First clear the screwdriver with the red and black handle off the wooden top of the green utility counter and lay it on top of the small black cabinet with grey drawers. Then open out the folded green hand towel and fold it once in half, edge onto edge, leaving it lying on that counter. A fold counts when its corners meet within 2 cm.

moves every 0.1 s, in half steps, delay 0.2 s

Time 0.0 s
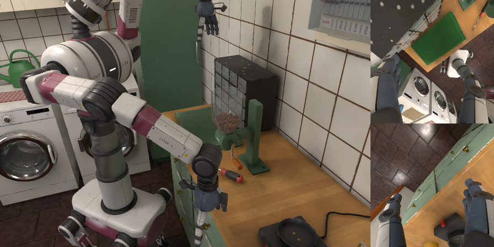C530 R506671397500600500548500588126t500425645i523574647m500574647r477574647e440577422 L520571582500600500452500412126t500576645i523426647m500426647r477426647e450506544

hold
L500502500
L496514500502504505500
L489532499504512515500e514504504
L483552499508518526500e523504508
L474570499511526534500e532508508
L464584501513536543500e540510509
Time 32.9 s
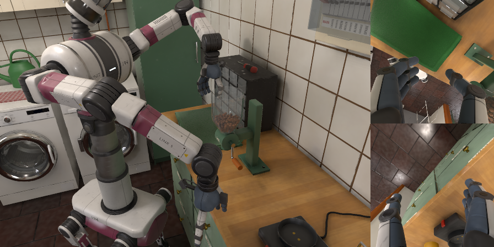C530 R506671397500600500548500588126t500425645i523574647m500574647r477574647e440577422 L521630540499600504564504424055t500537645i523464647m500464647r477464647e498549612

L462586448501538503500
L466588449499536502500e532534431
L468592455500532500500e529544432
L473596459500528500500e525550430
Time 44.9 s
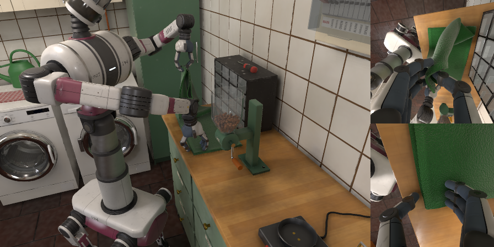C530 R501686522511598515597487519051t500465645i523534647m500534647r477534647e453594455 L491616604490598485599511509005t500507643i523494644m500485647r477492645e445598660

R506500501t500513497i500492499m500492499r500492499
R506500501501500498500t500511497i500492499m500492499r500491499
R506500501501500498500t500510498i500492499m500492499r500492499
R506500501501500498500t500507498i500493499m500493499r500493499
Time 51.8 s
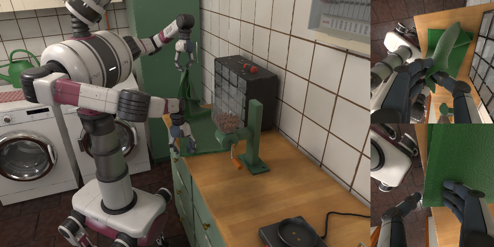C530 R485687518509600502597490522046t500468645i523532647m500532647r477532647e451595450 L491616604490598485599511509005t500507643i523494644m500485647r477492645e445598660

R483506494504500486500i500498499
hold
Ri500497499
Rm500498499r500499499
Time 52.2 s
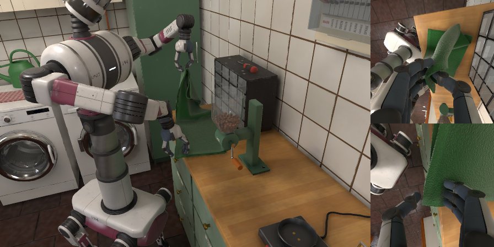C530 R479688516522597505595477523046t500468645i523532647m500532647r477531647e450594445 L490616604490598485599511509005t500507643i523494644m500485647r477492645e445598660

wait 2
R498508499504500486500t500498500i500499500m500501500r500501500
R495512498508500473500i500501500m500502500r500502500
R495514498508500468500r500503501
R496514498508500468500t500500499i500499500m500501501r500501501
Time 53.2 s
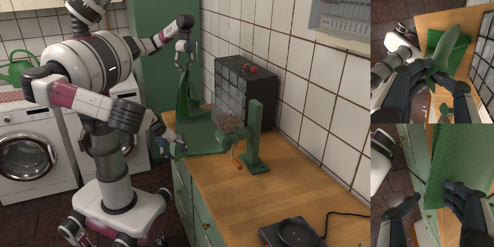C530 R479691516549586511584449520048t500467645i523532646m500532647r477532647e446602440 L491616604490598485599511509005t500507643i523494644m500485647r477492645e445598660

R507500503504500486500t500505500i500495500m500495500r500495500
R508498502502500492500
R508496502500500496500t500504501i500496501m500496501r500496501
R508494502502500496500t500504500i500495500m500495500r500495500
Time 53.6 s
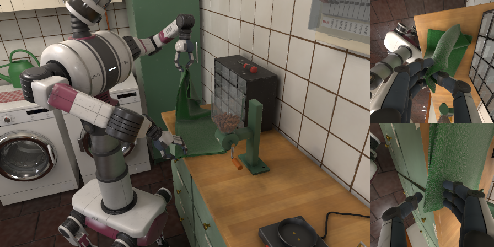C530 R480691516559579514577439518040t500472644i523529646m500529646r477529646e445606439 L491616604490598485599511509005t500507643i523494644m500485647r477492645e445598660

R508492502501500498500t500504500i500495500m500495500r500495500
R508490502t500505500i500495500m500494500r500494500
R510488502498500504500t500505500i500495500m500494500r500495500
R507486503499500506500t500505500i500495500m500494500r500495500
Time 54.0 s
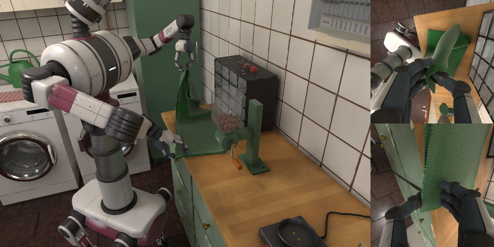C530 R482689517561578515576437518029t500476645i523523647m500523647r477523647e445605439 L491616604490598485599511509005t500507643i523494644m500485647r477492645e445598660

R507486503499500506500t500505500i500495500m500494500r500494500
R505488502t500505500i500495500m500494500r500495500
R508490502499500502500t500505500i500495500m500494500r500495500
R506492501498500504500t500505500i500495500m500494500r500494500
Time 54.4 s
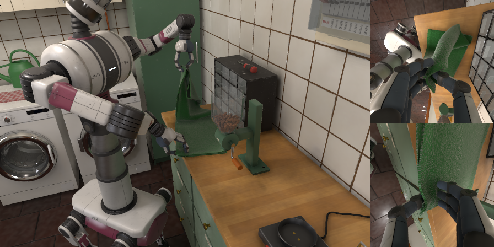C530 R484687517558580514578440519017t500481645i523517647m500516647r477517647e446602439 L491616604490598485599511509005t500507643i523494644m500485647r477492645e445598660

Rt500505500i500495500m500494500r500494500
R502498501t500505500i500495500m500494500r500494500
Rt500505500i500495500m500494500r500494500
R498498499t500505500i500494500m500493499r500494500
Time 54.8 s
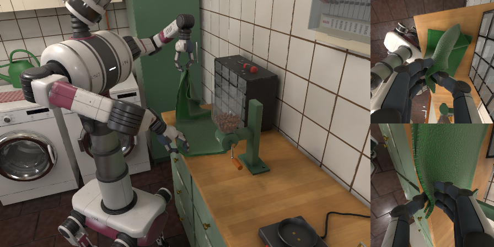C530 R485685517557581514579441519006t500486645i523512647m500510647r477510647e447600440 L491616604490598485599511509005t500507643i523494644m500485647r477492645e445598660

R495490496499500506500t500506500i500494500m500492499r500494500
R493482492497500512500t500502499i500494499m500496498r500494499
R489476491497500516500i500494500
R487474490496500518500t500508497i500498499m500493497e503466493
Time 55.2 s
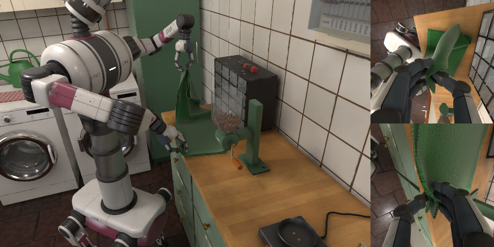C530 R484684517555583513580444519004t500487647i523506647m500509649r477504647e447597439 L491616604490598485599511509005t500507643i523494644m500485647r477492645e445598660

R488472488495500520500t500513495i500496498m500490496r500496498e502462490
R488472488495500520500t500518492i500494496m500487495r500494497
R490474489495500515500t500518492
R492480490496500514500
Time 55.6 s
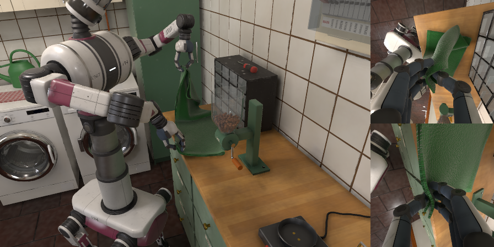C530 R482679515545589511586454521003t500488646i523503647m500509648r477501646e448591438 L491616604490598485599511509005t500507643i523494644m500485647r477492645e445598660

hold
R499496497498500504500
hold
hold
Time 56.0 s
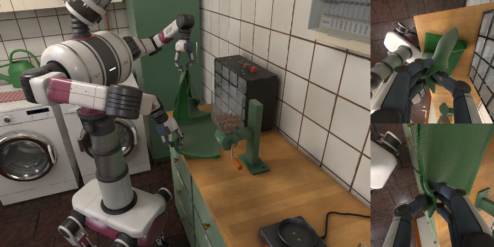C530 R480675513536593509590463522002t500489646i523502645m500509648r477498645e448585437 L491616604490598485599511509005t500507643i523494644m500485647r477492645e445598660

hold
hold
hold
hold
R500500500
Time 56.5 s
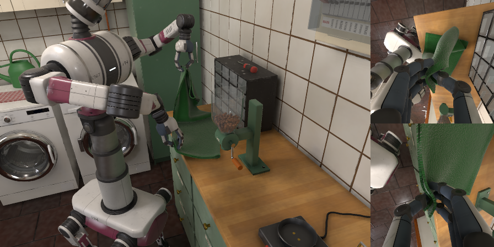C530 R480675513536593508590463522002t500489646i523502645m500509648r477498645e448585438 L491616604490598485599511509005t500507643i523494644m500485647r477492645e445598660

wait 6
R496494489501500503500 L493502501500494504500
R490488478500500504500 L487504505500486509500e490494502
R483482466499500506500 L479506508500478513500e480492506
R478478457498500508500 L472506509499474517500e476492504
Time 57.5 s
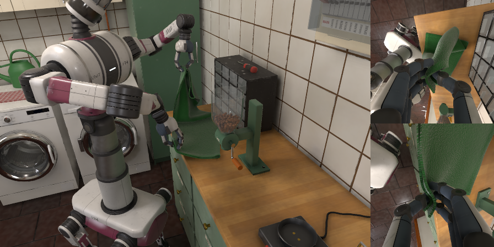C530 R479675512535593509591463522002t500489646i523502645m500509648r477498645e448585437 L490617604489598485599512510005t500507643i523494644m500485647r477492645e445598660

R479474451498500510500 L469508510500472520500e467490509
R478474448497500512500 L469510510499470522500e463482509
R478474448497500512500 L468512512501470522500e464478508
R479476444496500509500 L466510511501470522500e464476506
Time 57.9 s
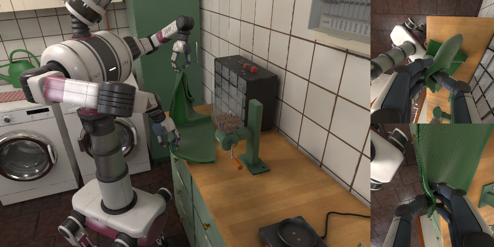C530 R475670502530595508593469522002t500489646i523502645m500509648r477497645e443578427 L484618606480596482592525530005t500507642i523494644m500485647r477492645e438595661

R481478441496500509500 L467512509501470522500e462472507
R484478440498500510500 L466514507501470522500e460468506
R487478437498498508500 L466514507503470523500i500502500e463464503
R491480434498498508500e455478453 L464514506504472524500e463462503
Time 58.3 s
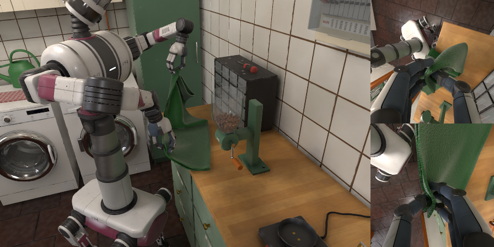C530 R470665490523597506594476523002t500489646i523502645m500509648r477497644e436571418 L477621608469592476578539549004t500507642i523494644m500485648r477492645e430589663

R491482432497498507500 L463516505504472524500e466458502
R491482434497498507500 L463516503503472523500r500504498
R493478433498498505500 L465516504503472523500i500502499e469452497
R493482433499498506500 L463518505504472526500e476446495
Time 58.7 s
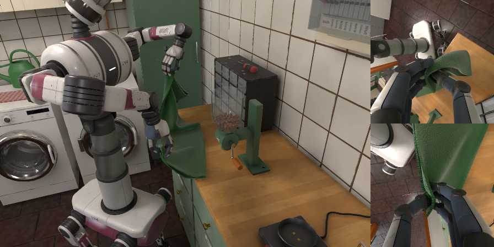C530 R468661476518598505595481525002t500489646i523502645m500509648r477497644e426566409 L469624609459586471558549565004t500507642i523494645m500485648r477492645e422582663

R494482431498498508500 L462518502504474526500e473460496
R496484432497500507500 L461520500504474526500
R500484434497500507500 L459522499505474528500
R501482435498500505500 L457522498505476528500
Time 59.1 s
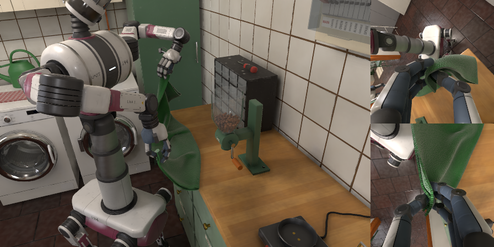C530 R466657462513599504596486526002t500489646i523501645m500509648r477497644e416563401 L461628609450579464535556575004t500506642i523494645m500485648r477492645e417574662

R501484435498500505500 L456524495503478528500
R502486433498500505500e463500479 L454524494503478528500
R504486434497500507500e465502480 L452526494503476528500
R504488434497500507500 L451526493501474527500
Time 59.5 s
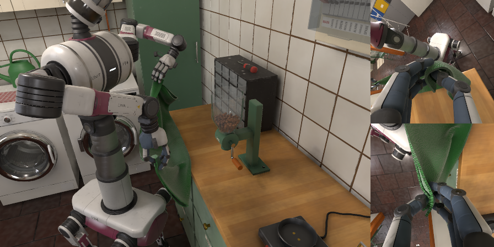C530 R466653448509600503596490526002t500489646i523501645m500509648r477497644e407561397 L451633608442568456509559580004t500506642i523494645m500484648r477492645e413571662

R504488434498500505500 L447528491497472521500
R506488434498500505500 L444530488494468513500
R507490442498500505500 L442530482489468504500e437474480
R507494451 L445528481486468496500e444456474
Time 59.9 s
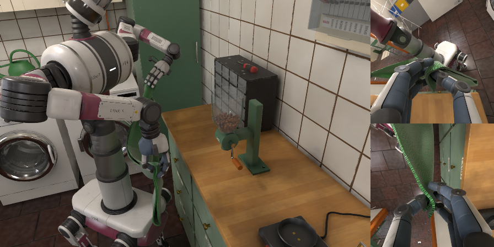C530 R467651434505600502596495526002t500489646i523501645m500509648r477497644e401561394 L440638606441558444483559579004t500506642i523494645m500484648r477492645e405569660

R507496455498500504500 L448526483486468492500e452444471
R507498457498500504500 L448526483486468492500e477436474
R508496459498500504500 L451524482486468492500e500434480
R508498464 L457522484489472491500e513448486
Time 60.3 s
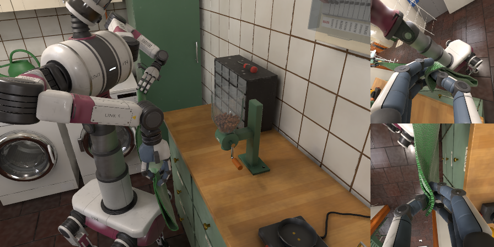C530 R468649423502600501596498526002t500489646i523501645m500509648r477497644e399562393 L429644602458552426467567566004t500506642i523494645m500484648r477492645e396558654

R506498472497500501500 L467518491493478492500e504470491
R503498479 L475512493494484495500e504488495
R501498489499500502500 L486506496
hold
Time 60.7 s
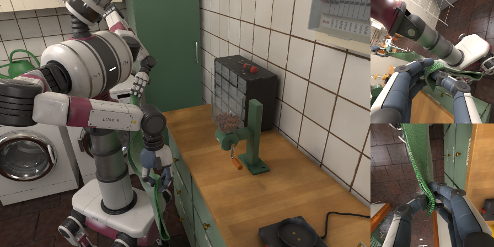C530 R469649416500600500596499526002t500489646i523501645m500509648r477497644e399562393 L421649598476548415459574553004t500505641i523494645m500484648r477492645e397551652

hold
hold
hold
hold
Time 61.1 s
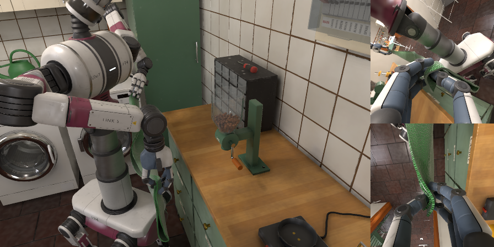C530 R469649416500600500596500526002t500489646i523501645m500509648r477497644e399562393 L420649598478547415459575552004t500505641i523494645m500484648r477492645e397551652

hold
hold
hold
hold
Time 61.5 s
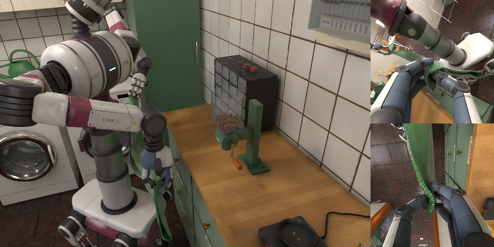C530 R469649416500600500596500526002t500489646i523501645m500509648r477497644e399562393 L420649598478547415459575552004t500505641i523494645m500484648r477492645e397551652

hold
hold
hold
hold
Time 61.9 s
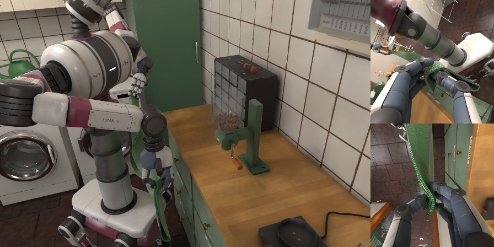C530 R469649416500600500596500526002t500489646i523501645m500509648r477497644e399562393 L420649598478547415459575552004t500505641i523494645m500484648r477492645e397551652

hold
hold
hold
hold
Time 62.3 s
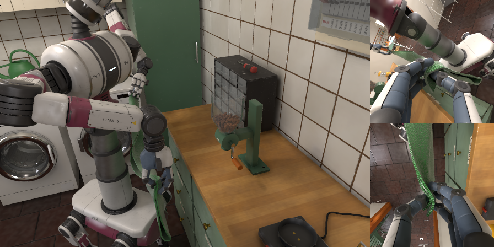C530 R469649416500600500596500526002t500489646i523501645m500509648r477497644e399562393 L420649598478547415459575552004t500505641i523494645m500484648r477492645e397551652

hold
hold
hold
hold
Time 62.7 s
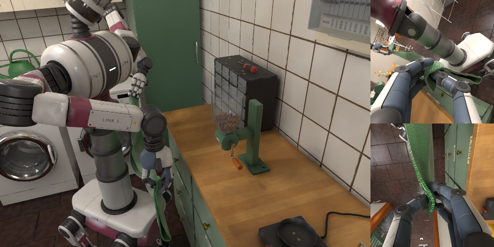C530 R469649416500600500596500526002t500489646i523501645m500509648r477497644e399562393 L420649598478547415459575552004t500505641i523494645m500484648r477492645e397551652

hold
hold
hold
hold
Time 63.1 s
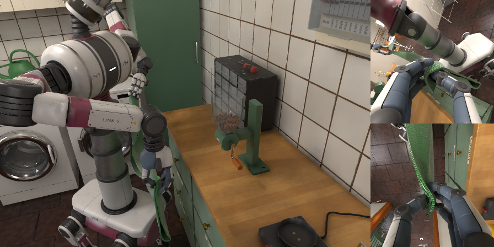C530 R469649416500600500596500526002t500489646i523501645m500509648r477497644e399562393 L420649598478547415459575552004t500505641i523494645m500484648r477492645e397551652

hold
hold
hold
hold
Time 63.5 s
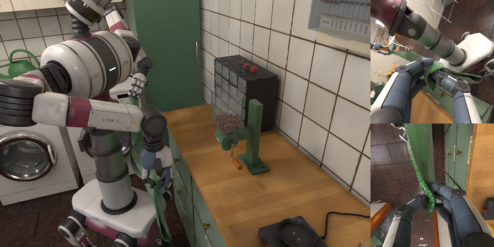C530 R469649416500600500596500526002t500489646i523501645m500509648r477497644e399562393 L420649598478547415459575552004t500505641i523494645m500484648r477492645e397551652

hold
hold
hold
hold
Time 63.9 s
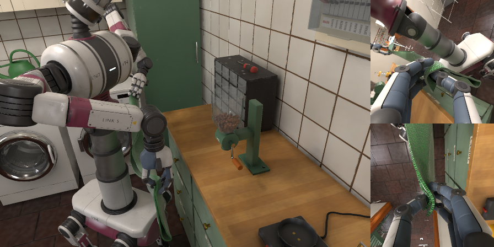C530 R469649416500600500596500526002t500489646i523501645m500509648r477497644e399562393 L420649598478547415459575552004t500505641i523494645m500484648r477492645e397551652

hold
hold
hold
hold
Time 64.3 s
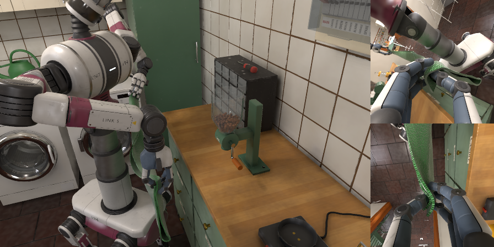C530 R469649416500600500596500526002t500489646i523501645m500509648r477497644e399562393 L420649598478547415459575552004t500505641i523494645m500484648r477492645e397551652

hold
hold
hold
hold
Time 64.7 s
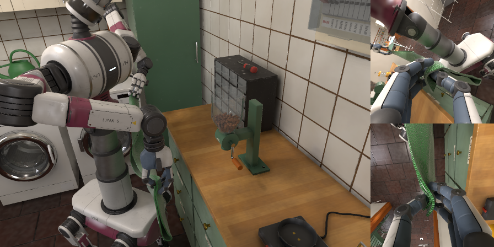C530 R469649416500600500596500526002t500489646i523501645m500509648r477497644e399562393 L420649598478547415459575552004t500505641i523494645m500484648r477492645e397551652

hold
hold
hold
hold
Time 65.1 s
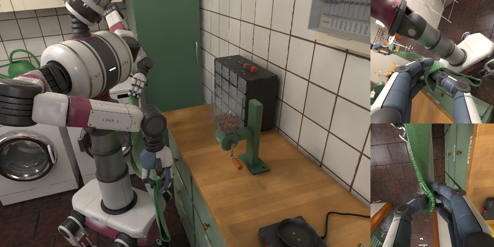C530 R469649416500600500596500526002t500489646i523501645m500509648r477497644e399562393 L420649598478547415459575552004t500505641i523494645m500484648r477492645e397551652

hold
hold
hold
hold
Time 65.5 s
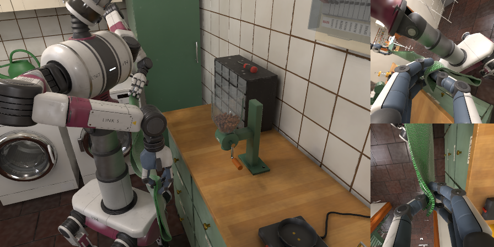C530 R469649416500600500596500526002t500489646i523501645m500509648r477497644e399562393 L420649598478547415459575552004t500505641i523494645m500484648r477492645e397551652

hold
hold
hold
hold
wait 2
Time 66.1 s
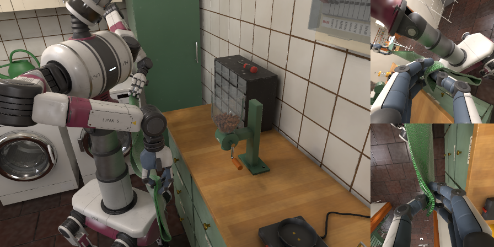C530 R469649416500600500596500526002t500489646i523501645m500509648r477497644e399562393 L420649598478547415459575552004t500505641i523494645m500484648r477492645e397551652

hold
R519506498501500498500 L516506503505502502500e531496510
R538516493500500496500 L534514507511504505500e558498518
R561526493501500494500 L556524512516508507500e573504523
R576532493502500490500 L569532516522512510500e583512525
R580538497503500488500 L576538517528512511500
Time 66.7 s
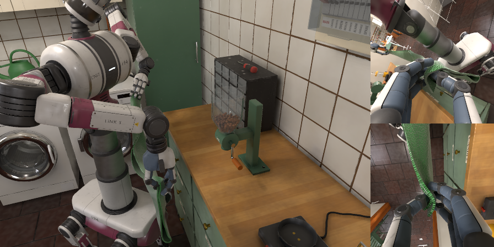C530 R475651415502600500596498526002t500489646i523501645m500509648r477497644e404565394 L424651599474551418458571557004t500505641i523494645m500484648r477492645e407551655

R581544500501500487500e552544521 L578542516531512510500
R576548506502500486500e547546522 L577546515531512510500
R573550509503500484500 L574546516531512510500
R575548514504500482500 L574546516532510506500
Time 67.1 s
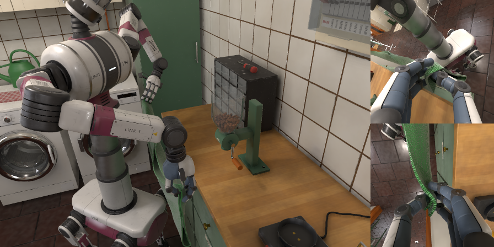C530 R489658414508600502596492526002t500489646i523501645m500509648r477497644e413571398 L438659602464562430459557571004t500506642i523494645m500484648r477492645e423554659

R578546518504500482500 L578546518533510504500
R581544520505500480500 L583544520532510502500
R585542521506500478500 L587540522531508499500
R580536521506500478500 L583534520528506495500
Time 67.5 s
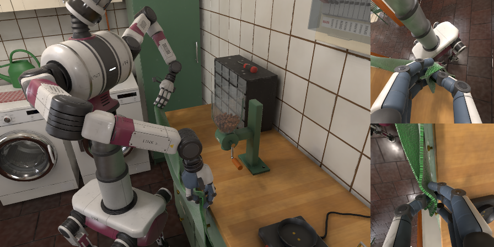C530 R508670418520598506594479525002t500489646i523501645m500510649r477497644e425582406 L456670606454575452464534587005t500507642i523494645m500484648r477493645e447562659

R572530520503500479500 L573528518525504494500
R557522515503500484500 L557520515519504493500
R542514510503500488500 L541514512513502495500t500491496
R523506504502500492500 L521506507508502497500
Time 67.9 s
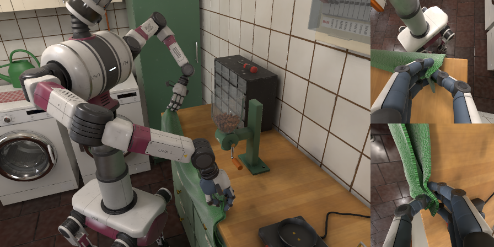C530 R524677422533594509590465525002t500490646i523501645m500510649r477497644e432592414 L473677611455584469469518593005t500507643i523494645m500485648r477493645e456569657

R508502502
hold
L500500500m500512496
hold
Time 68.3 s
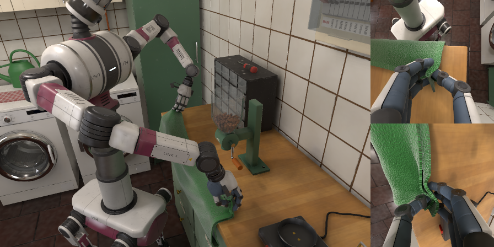C530 R528679423537592510589461524002t500490646i523501645m500510649r477497644e433594415 L477679612456586473470514594005t500507643i523494645m500485648r477493645e458570657

hold
hold
hold
hold
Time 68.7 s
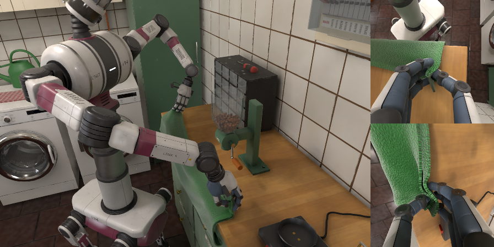C530 R528679423538592510589461524002t500490646i523501645m500510649r477497644e433594415 L477679612456586473470514594005t500507643i523494645m500485648r477493645e458570657

hold
hold
hold
hold
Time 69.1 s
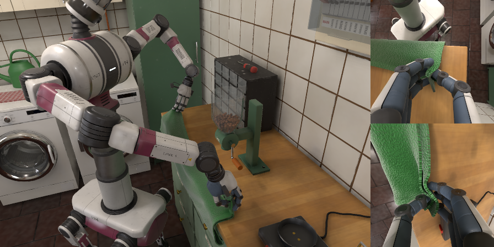C530 R528679423538592510589461524002t500490646i523501645m500510649r477497644e433593415 L477679612456586473470514594005t500507643i523494645m500485648r477493645e458570657

hold
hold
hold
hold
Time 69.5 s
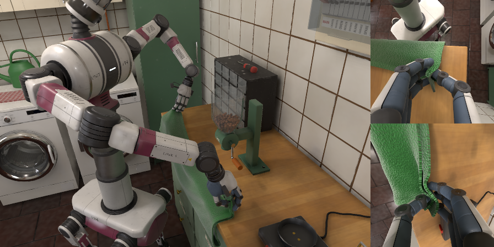C530 R528679423538592510589461524002t500490646i523501645m500510649r477497644e433593415 L477679612456586473470514594005t500507643i523494645m500485648r477493645e458570657

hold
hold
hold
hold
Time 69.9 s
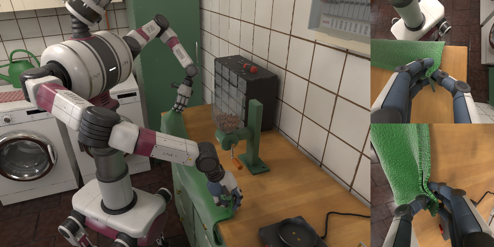C530 R528679423538592510589461524002t500490646i523501645m500510649r477497644e433594415 L477679612456586473470514594005t500507643i523494645m500485648r477493645e458570657

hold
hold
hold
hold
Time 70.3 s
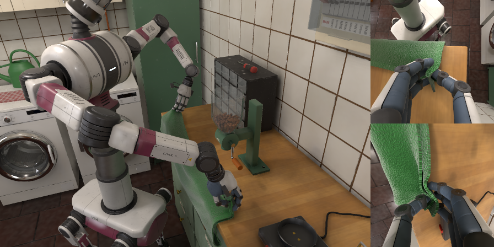C530 R528679423538592510589461524002t500490646i523501645m500510649r477497644e433594415 L477679612456586473470514594005t500507643i523494645m500485648r477493645e458570657

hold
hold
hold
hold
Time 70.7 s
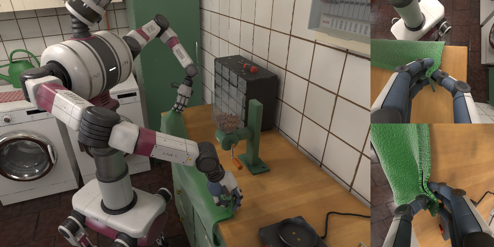C530 R528679423538592510589461524002t500490646i523501645m500510649r477497644e433593415 L477679612456586473470514594005t500507643i523494645m500485648r477493645e458570657

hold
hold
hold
Re495506498
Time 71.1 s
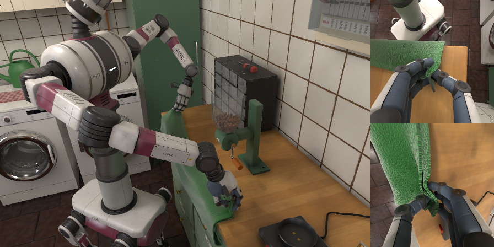C530 R528679423538592510589461524002t500490646i523501645m500510649r477497644e433593415 L477679612456586473470514594005t500507643i523494645m500485648r477493645e458570657

hold
R500500500e497506497 L499498502e496502500
Re498506495 Le491504500
R500498500e497508492 Le488508501
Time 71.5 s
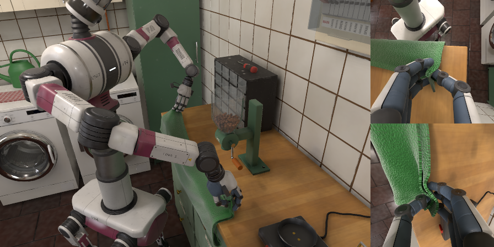C530 R528679423538592510589461524002t500490646i523501645m500510649r477497644e433595415 L477679612456586473470514594005t500507643i523494645m500485648r477493645e457570657

Re497508492 L502498501e488510503
Re497508492 Le486512502
Re497510492 Le484514501
Re496512489 Le482516501
